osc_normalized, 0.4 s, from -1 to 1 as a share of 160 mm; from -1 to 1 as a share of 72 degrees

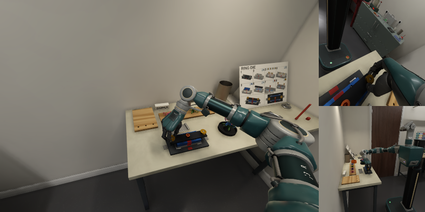R 481 -150 76, -1 -1 -100, -45 89 0, 22, tips 13 28 124, 24 65 126, 6 65 125, -10 40 65, -21 39 58. Base. Head -11 38. Camera 139 -21 551, 77 -15 -62, -19 -98 0

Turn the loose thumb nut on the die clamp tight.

[-0.001, 0.003, -0.001, -0.008, -0.003, -0.616, 0.86, 0.001, -0.004, 0.004, -0.001, -0.009, -0.004, -0.001, -0.010, -0.004, 0.000, 0.001, -0.016, 0.002, 0.005, -0.016, 0.000, 0.000, 0.000, 0.000, 0.000]
